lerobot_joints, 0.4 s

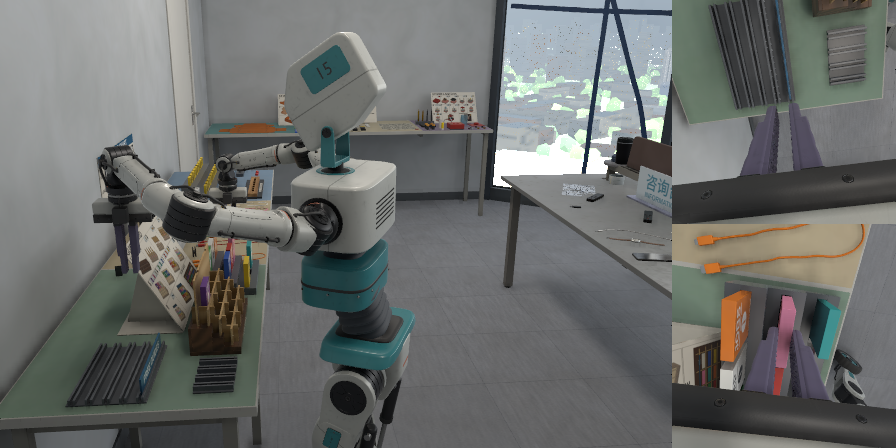R joints 101 32 -124 44 -63 79 -108, 615 -376 150, 0 -1 -100, -91 -42 0, 15. L joints 127 61 -111 93 108 -101 -35, 451 370 322, 1 -1 -100, -91 -42 -1, 14. Torso joints 393. Base. Camera -471 1466 864, 33 -89 -31, -94 -34 0
{"right_j1.pos": 101.3, "right_j2.pos": 31.9, "right_j3.pos": -123.5, "right_j4.pos": 44.2, "right_j5.pos": -63.5, "right_j6.pos": 78.6, "right_j7.pos": -108.2, "right_grip.pos": 12, "left_j1.pos": 127.5, "left_j2.pos": 61.0, "left_j3.pos": -110.6, "left_j4.pos": 92.7, "left_j5.pos": 108.2, "left_j6.pos": -101.2, "left_j7.pos": -34.9, "left_grip.pos": 11, "t1.pos": 393.1, "forward.pos": 0.0, "left.pos": 0.0, "turn_left.pos": 0.0}

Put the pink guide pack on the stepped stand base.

{"right_j1.pos": 109.3, "right_j2.pos": 30.7, "right_j3.pos": -121.5, "right_j4.pos": 41.8, "right_j5.pos": -63.6, "right_j6.pos": 89.0, "right_j7.pos": -108.7, "right_grip.pos": 0, "left_j1.pos": 127.5, "left_j2.pos": 61.0, "left_j3.pos": -110.6, "left_j4.pos": 92.7, "left_j5.pos": 108.2, "left_j6.pos": -101.2, "left_j7.pos": -34.9, "left_grip.pos": 11, "t1.pos": 393.1, "forward.pos": 0.0, "left.pos": 0.0, "turn_left.pos": 0.0}
